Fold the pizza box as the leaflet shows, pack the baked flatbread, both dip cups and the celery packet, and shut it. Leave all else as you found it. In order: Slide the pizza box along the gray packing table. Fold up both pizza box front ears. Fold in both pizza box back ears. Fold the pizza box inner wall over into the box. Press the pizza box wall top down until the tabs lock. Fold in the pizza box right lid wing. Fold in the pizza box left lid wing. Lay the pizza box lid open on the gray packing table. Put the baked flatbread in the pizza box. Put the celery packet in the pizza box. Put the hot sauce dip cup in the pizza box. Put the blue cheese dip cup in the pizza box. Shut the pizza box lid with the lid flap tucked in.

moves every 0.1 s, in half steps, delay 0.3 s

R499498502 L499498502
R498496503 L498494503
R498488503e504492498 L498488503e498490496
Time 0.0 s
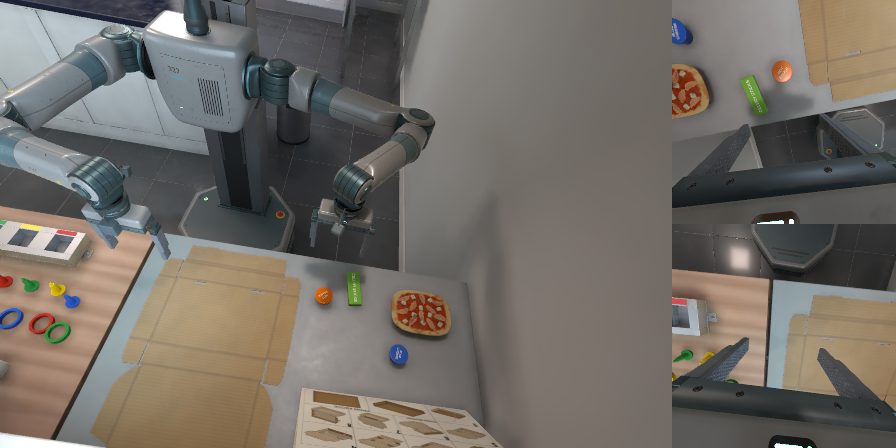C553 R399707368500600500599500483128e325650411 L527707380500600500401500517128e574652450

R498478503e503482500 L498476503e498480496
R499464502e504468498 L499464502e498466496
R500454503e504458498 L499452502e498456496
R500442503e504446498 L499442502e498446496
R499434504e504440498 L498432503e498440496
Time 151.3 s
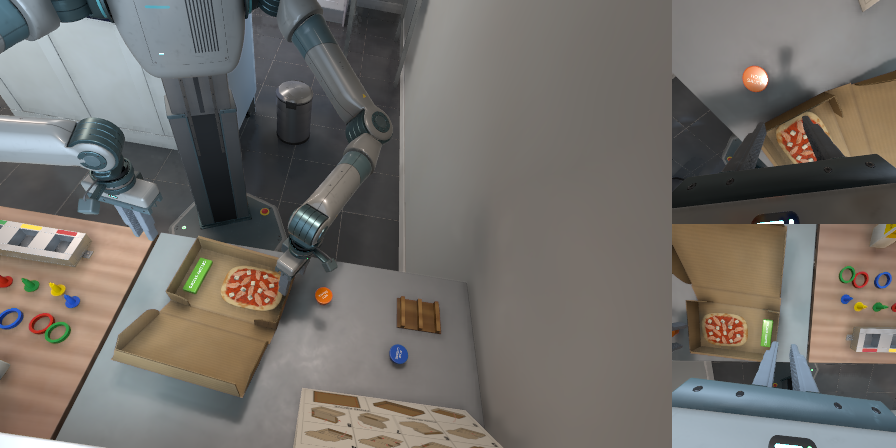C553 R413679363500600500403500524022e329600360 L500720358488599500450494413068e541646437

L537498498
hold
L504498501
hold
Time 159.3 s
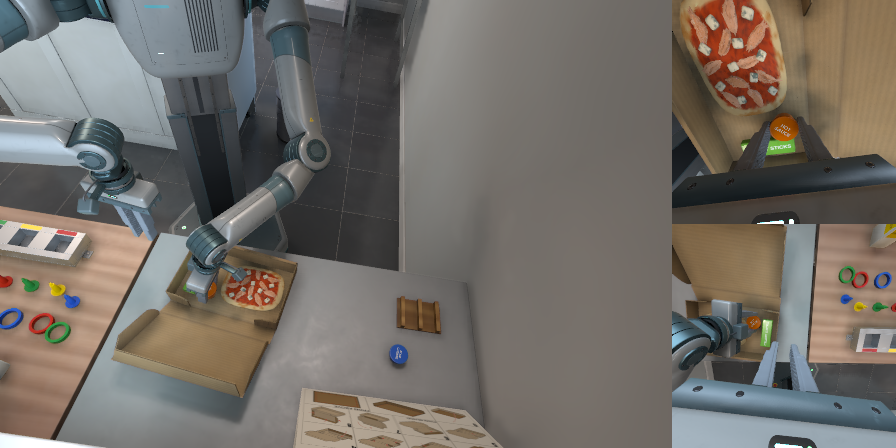C553 R412679363500600500403500524022e329600360 L439735355483598504476500403054e501658421

L500482503
L502462501
L502432501
L502410501
L500412503
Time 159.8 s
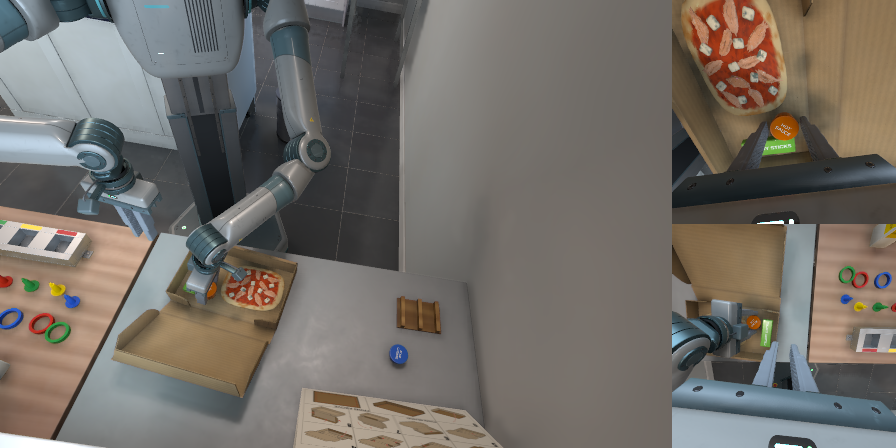C553 R412679363500600500403500524022e329600360 L439734355483598504476500403059e501658421

L499430504
L500456503
hold
hold
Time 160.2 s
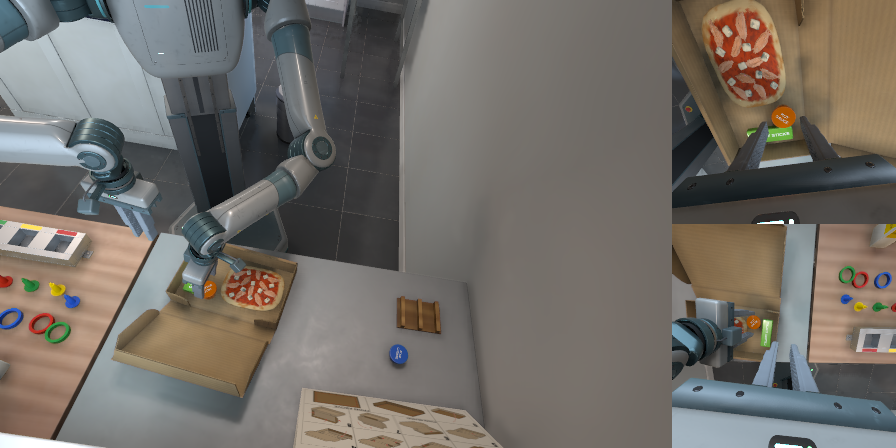C553 R412679363500600500403500524022e329600360 L439722355483598504476500403059e504655419

hold
hold
hold
L502498504
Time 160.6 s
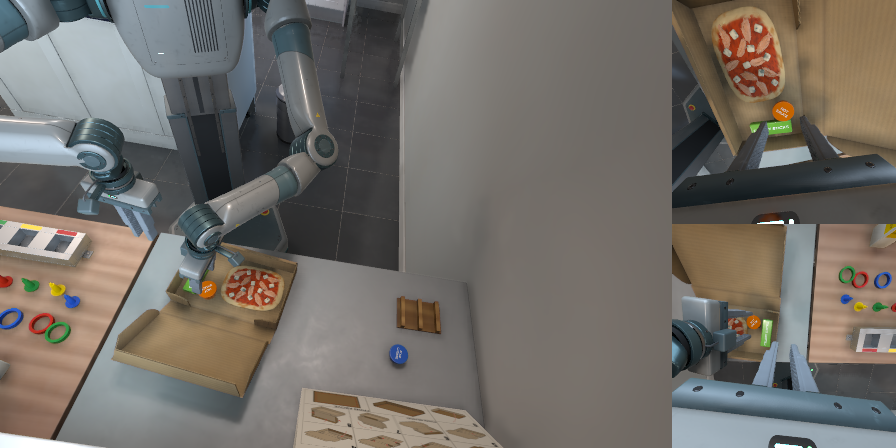C553 R412679363500600500403500524022e329600360 L439717355483598504476500403059e505653418

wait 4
B502506494
B506516484
L503498502 B511529472
B516539461
B520549452
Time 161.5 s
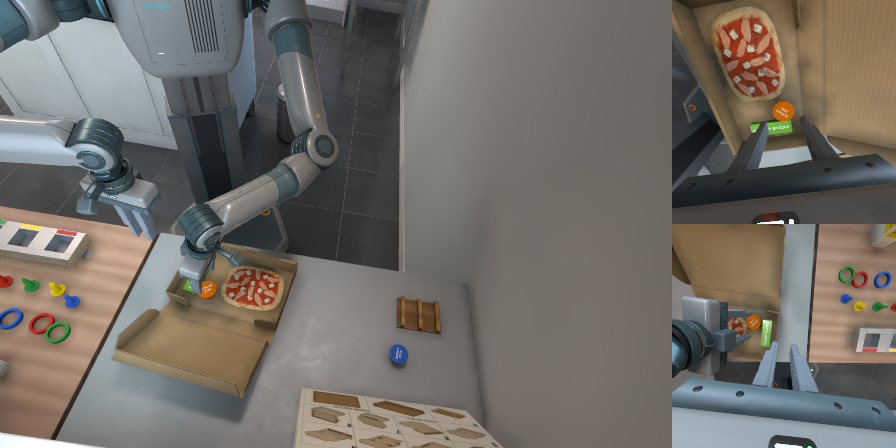C553 R412679363500600500403500525022e329600360 L439717355483598505475500403059e506653418

B523556445
B525560440
B526562437
B527562437
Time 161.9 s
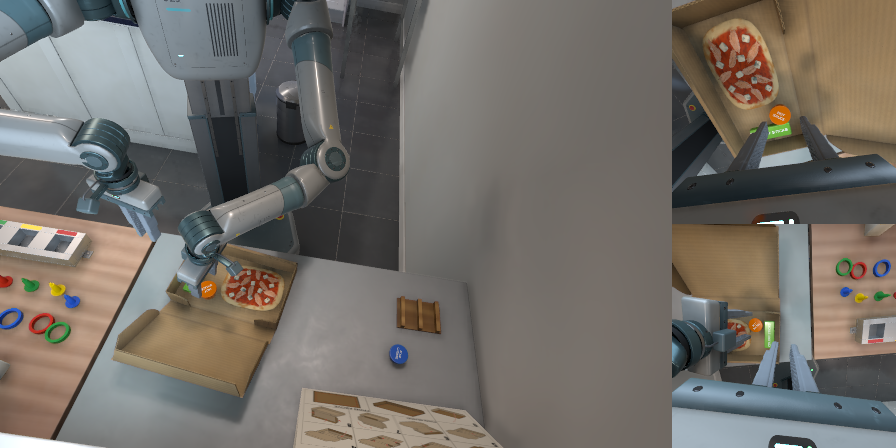C553 R415679363500600500407500536022e331600368 L441717352484598507464500407059e513653408

B526560439
B524555444
B520548451
B516540460
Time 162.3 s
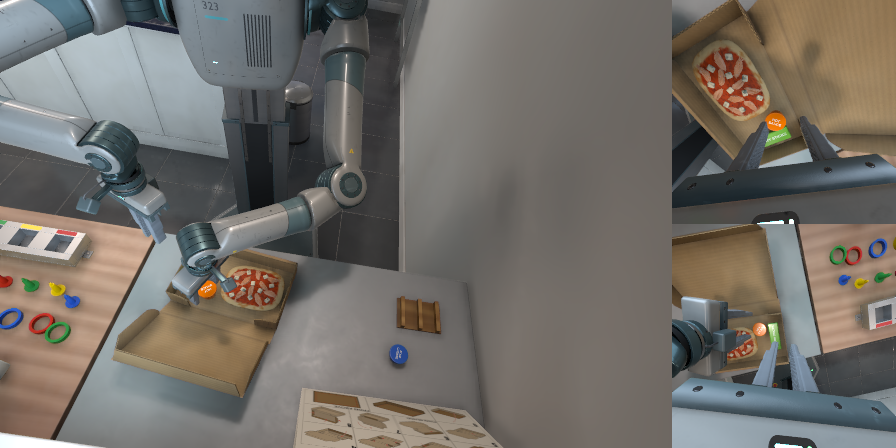C553 R418679362500600500415500552022e337600382 L442717347485598509448500414059e522653389

B511530470
B507518481
hold
hold
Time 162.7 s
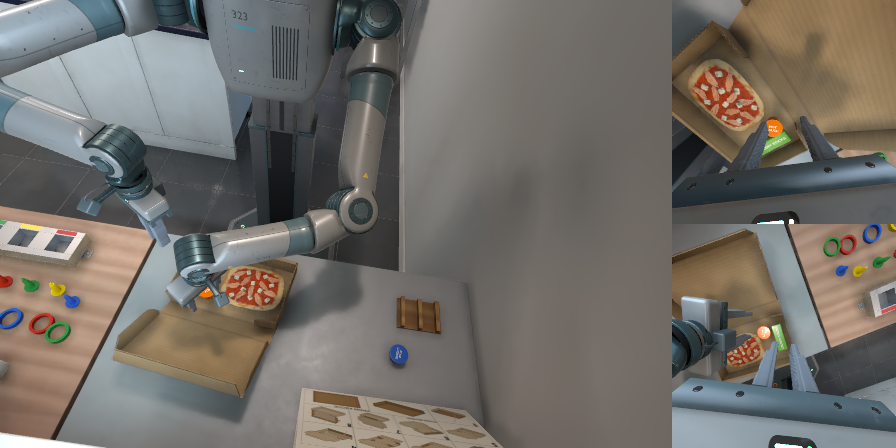C553 R421679360500600500422500563022e343600393 L442717342486598511437500422059e528653373

hold
hold
hold
hold
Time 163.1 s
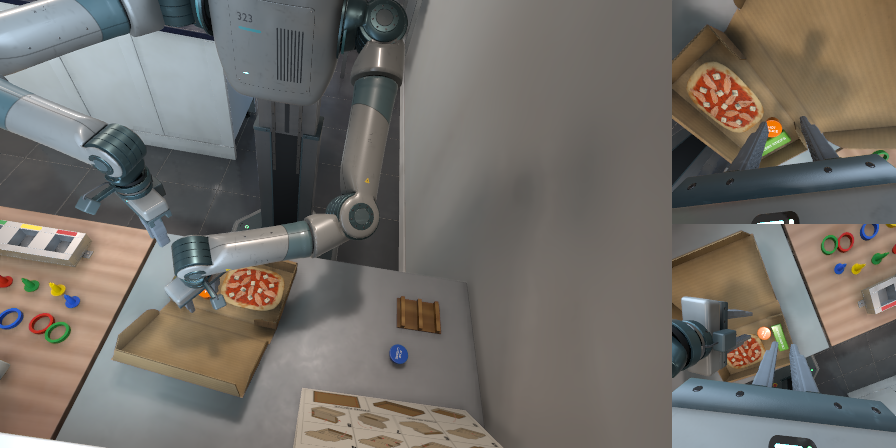C553 R420679361500600500424500565022e344600395 L441717342487598512436500423059e528653369

R498498503500508500500 L517498498500504500500
R484498508500520500500 L531498496499512502500
R469498511500536500500 L562500492497528500500
R462498513500546500500 L590500486496544502503
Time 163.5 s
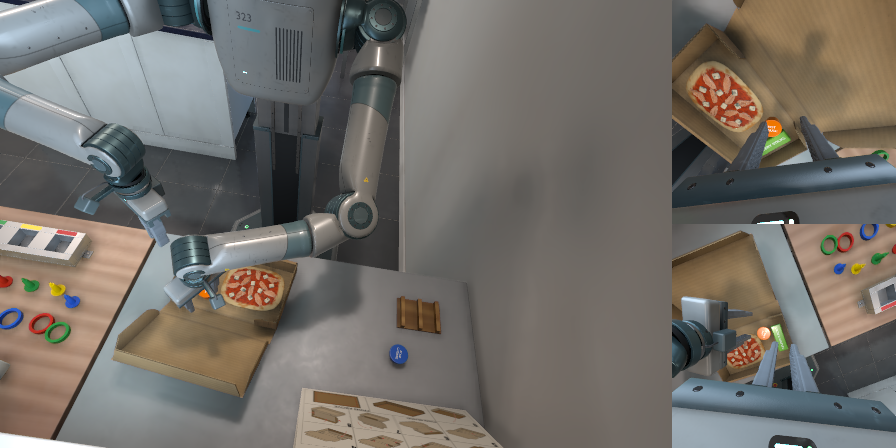C553 R421679360500600500424500565022e344600395 L442717342487598512436500423059e528653369

R466498511500544500500 L617502480495562503500
R474498510500534500500 L634502475495576503500
L642502474495586503500e604468490
L644502475493592502500e603462492
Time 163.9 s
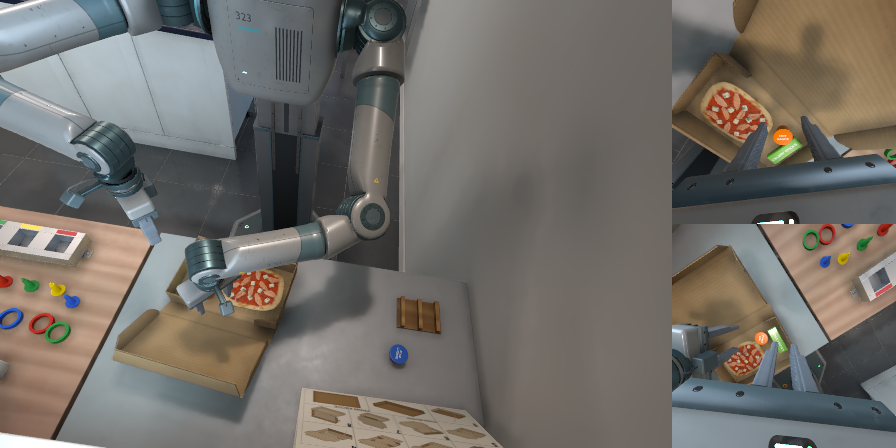C553 R415679362500600500438500579022e341601398 L451717340488599512424499435062e535652368

L644502475492594504500
R500498503 L644502475492594504503
L645502474493594505500
L644502475495592503500
